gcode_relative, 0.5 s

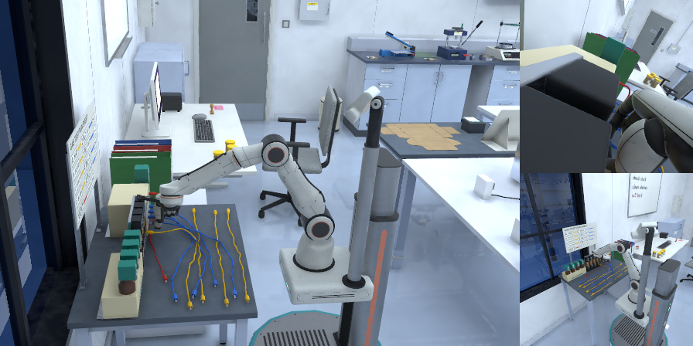R 691 -186 41, 21 -16 -96, -5 -99 15, 0, tips 25 53 154, 26 80 157, 9 64 89, -15 62 79, -31 59 72. Base. Camera 560 1735 1109, -14 -91 -40, -99 13 4

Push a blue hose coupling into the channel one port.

G91 G1 X10.1 Y-0.6 Z0.0 A0.0 B0.0 C0.0 S0.1
M100 (thumb) -0.4 3.0 -1.2
M100 (index) -0.4 -2.1 -2.0
M100 (middle) 0.0 0.1 1.0
